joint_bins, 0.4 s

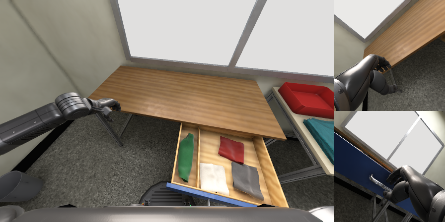R joints -37 43 -73 96 75 103 -48, 34 -248 776, 73 -17 -67, 65 -15 74, 28, tips 15 25 124, 21 68 125, 4 68 126, -12 69 121, -27 71 109. L joints 50 71 -56 124 50 -61 44, 439 272 994, 8 -2 -100, -97 21 -8, 56, tips 15 -11 125, 21 -82 125, 4 -83 126, -13 -83 121, -27 -85 109. Torso joints 357. Base. Head 0 49. Camera 69 1 1446, 66 0 -75, 0 -100 0

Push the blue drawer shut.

130 125 140 121 130 116 134 74 128 128 128 128 128 128 128 128 128 128 128 128 128 128 128 128 128 128 128 128 128 128 149 128 128 128 128 128 128 128 128 128 128 128 128 128 128 128 128 128 128 128 128 128
